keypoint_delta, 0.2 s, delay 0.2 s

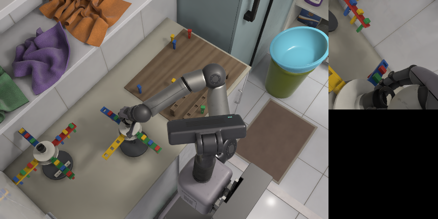R -204 1264 620, 2 100 1, -78 1 62, 23, tips 12 21 104, 20 56 105, 5 57 105, -9 36 47. Base. Camera 2282, -3 88 47, 100 4 0

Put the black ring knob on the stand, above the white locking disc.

R500507500486500507514500494t500520494i499491497m500490496r500500500 B500500500
